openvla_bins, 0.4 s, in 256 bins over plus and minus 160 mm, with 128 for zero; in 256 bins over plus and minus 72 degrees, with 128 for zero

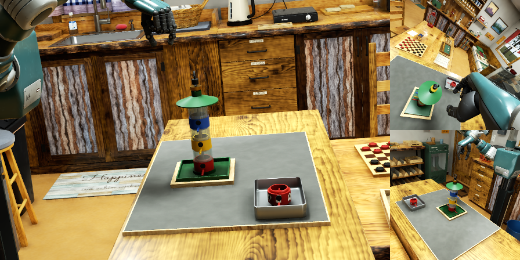R -87 -232 1587, 16 93 33, 92 -2 -38, 18, tips 15 24 124, 15 71 126, 7 44 74, -10 40 66, -22 39 60. Base. Camera 644, -10 -95 -30

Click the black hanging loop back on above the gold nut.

done
